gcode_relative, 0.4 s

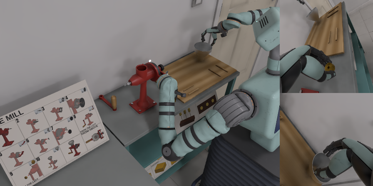R 542 -207 1002, 10 0 -100, 98 16 10, 44, tips 12 11 104, 20 68 105, 5 67 105. L 413 181 869, -6 -5 -100, -57 82 -1, 17, tips 13 -23 104, 20 -53 105, 5 -54 105. Base. Camera -228 931 1779, 58 -47 -67, -63 -77 0

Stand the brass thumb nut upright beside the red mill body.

T2 G91 G1 X-0.5 Y20.5 Z17.9 A-5.4 B9.2 C11.0 S2.3
T2 M100 (thumb) 0.7 -1.8 -1.0
T2 M100 (index) 0.0 1.2 0.1
